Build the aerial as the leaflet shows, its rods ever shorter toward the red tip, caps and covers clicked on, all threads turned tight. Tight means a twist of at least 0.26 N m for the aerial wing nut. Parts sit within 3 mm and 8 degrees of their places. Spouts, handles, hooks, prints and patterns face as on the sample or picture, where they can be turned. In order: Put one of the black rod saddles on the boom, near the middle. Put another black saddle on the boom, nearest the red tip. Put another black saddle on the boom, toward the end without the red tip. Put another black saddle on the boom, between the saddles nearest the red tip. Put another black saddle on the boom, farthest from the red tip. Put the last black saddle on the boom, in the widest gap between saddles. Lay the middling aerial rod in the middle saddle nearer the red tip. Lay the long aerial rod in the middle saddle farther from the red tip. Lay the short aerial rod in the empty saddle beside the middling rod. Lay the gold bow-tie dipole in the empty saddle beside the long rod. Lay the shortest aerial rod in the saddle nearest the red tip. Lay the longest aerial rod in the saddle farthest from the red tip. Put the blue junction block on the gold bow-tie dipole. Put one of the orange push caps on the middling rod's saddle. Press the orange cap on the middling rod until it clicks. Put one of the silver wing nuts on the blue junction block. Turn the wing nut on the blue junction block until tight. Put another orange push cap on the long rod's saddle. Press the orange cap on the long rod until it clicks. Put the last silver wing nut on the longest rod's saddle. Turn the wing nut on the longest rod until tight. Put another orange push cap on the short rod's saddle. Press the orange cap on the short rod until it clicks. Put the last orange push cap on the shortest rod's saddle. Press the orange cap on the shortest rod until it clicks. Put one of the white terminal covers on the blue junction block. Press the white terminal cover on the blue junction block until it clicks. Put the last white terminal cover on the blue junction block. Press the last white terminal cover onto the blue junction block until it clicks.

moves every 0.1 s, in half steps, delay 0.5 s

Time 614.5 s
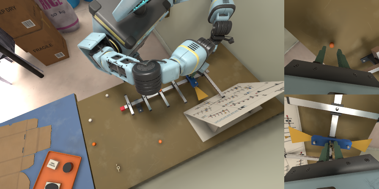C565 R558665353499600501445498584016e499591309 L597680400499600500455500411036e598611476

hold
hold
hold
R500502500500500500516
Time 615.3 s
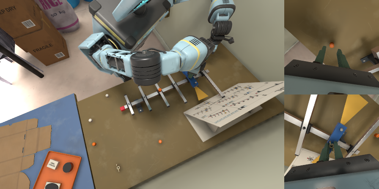C565 R558665353499600501542499591016e498584313 L597680400499600500455500411036e598611476

R500464500
R495462490500494500500
R488480472500486500500
R486496471501486501500
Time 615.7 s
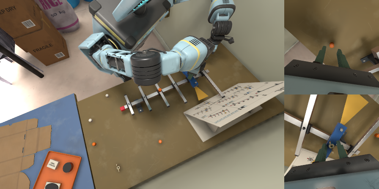C565 R558665353499600501543499590032e498585313 L597680400499600500455500411036e598611476

R491502483
hold
R501500501
R501500501499500499468
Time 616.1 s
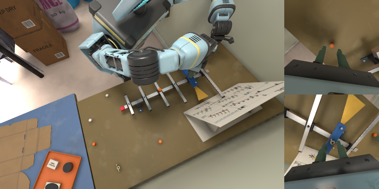C565 R557659351499600501538499593032e495582311 L598680400499600500455500411036e598611476

R500500500
R499500499500500500500
hold
hold
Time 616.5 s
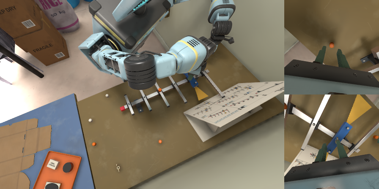C565 R556659349499600502535499594032e494583309 L598680400499600500455500411036e598611476

hold
R500506500500496500500
R500516500500488500500
R492518509500482500500
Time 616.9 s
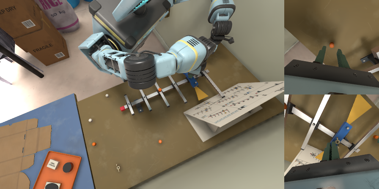C565 R556659348499600502535499594000e494583309 L597680400499600500455500411036e598611476

R477512522500480500500
R478502537500478500500e503492508
R498500548500480500500e519494524
R524500545500480500500e531502532
R545500529500480500500
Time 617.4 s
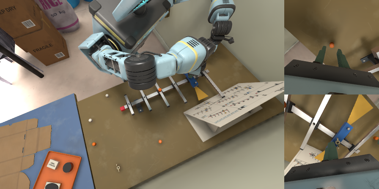C565 R556661349499600501530499596000e494584308 L597680400499600500455500411036e598611476

R552500503500480500500
R549500477500480500500
R530500457500480500500
R506502448501480499500
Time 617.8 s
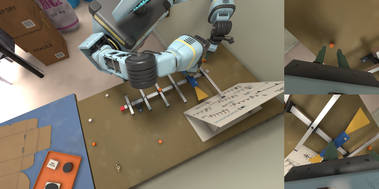C565 R555662358499600501512499599000e497584312 L597680400499600500455500411036e598611476

R480500451501480499500
R458500466500480500500
R449500490499480499500
R449500515499480499500
